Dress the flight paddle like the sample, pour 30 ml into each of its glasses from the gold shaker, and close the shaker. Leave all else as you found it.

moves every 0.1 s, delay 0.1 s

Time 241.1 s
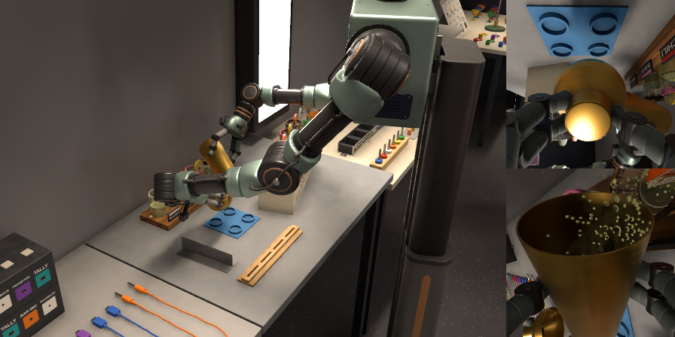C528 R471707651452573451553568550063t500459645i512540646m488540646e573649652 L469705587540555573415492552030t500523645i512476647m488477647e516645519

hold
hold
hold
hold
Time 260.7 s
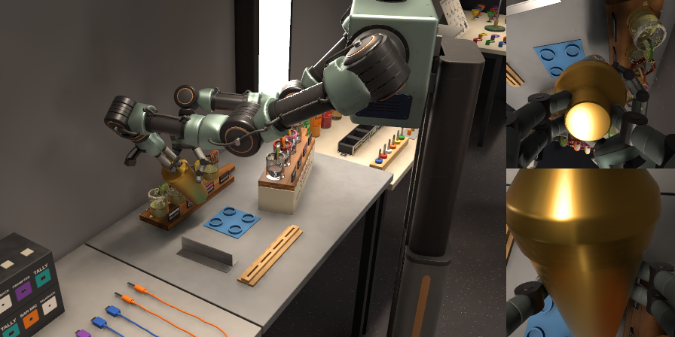C528 R450695595498584446406517530063t500459645i512540647m488539646e530641615 L441674580534581548428489568030t500523645i512476647m488477647e497624525

L504501502
L503500501
hold
hold
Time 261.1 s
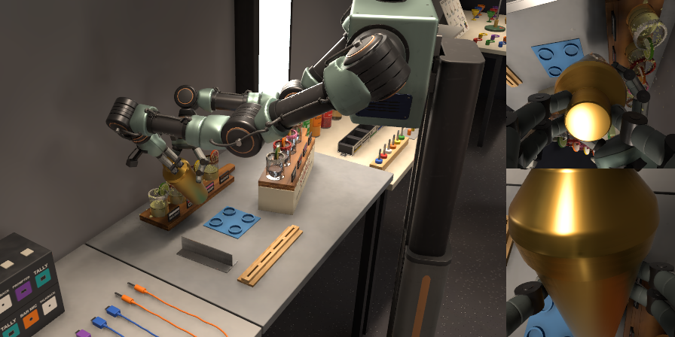C528 R450695595498584446406517530063t500459645i512540646m488539646e530641615 L441675581534581548428489568030t500523645i512476647m488477647e497624525

R500495498 L503500500
R499493497 L503502501
R499492495 L504503502
R498490494 L505505503
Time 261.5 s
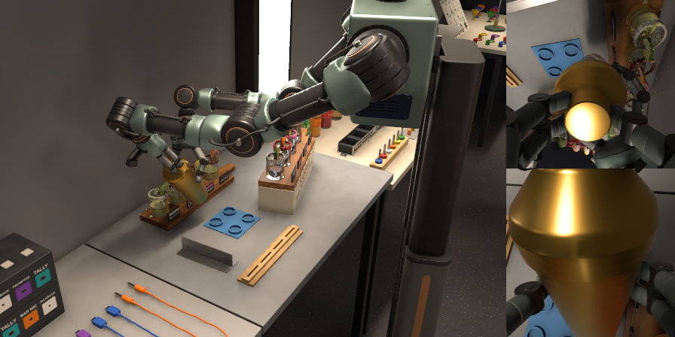C528 R450695595498585447406517530063t500459645i512540647m488539646e530641615 L441675581534581548428489568030t500523645i512476647m488477647e497624525

R498488493 L506506503
R497487492 L507507504
R497487492 L507508504
R497488493
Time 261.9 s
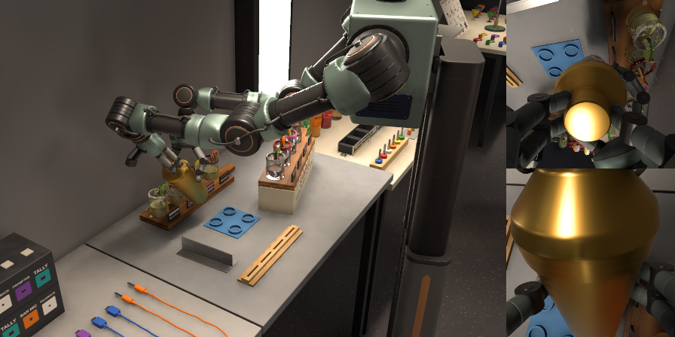C528 R450694595499585448406518531063t500459645i512540647m488540646e530641615 L441675581534581548428489568029t500523644i512476647m488476647e497623525

R498492495 L506505503
R499495497 L505503502
R501498499 L505501501
R502500501 L504499500
